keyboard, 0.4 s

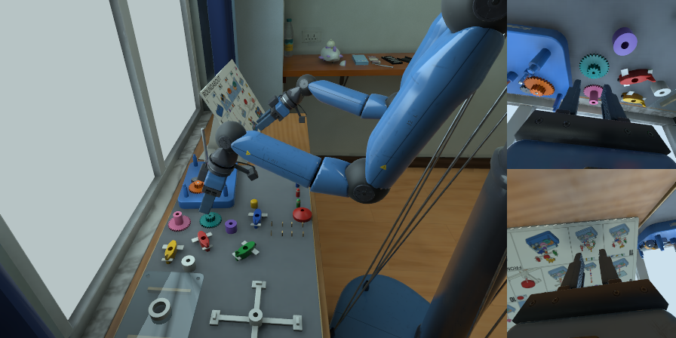R 6 534 1112, -75 66 2, -3 0 -100, 30. L -151 559 680, -38 93 4, -9 0 -100, 39. Base. Camera 1502, -2 55 83, 100 4 0

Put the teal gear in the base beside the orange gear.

L> d1 f30 s1
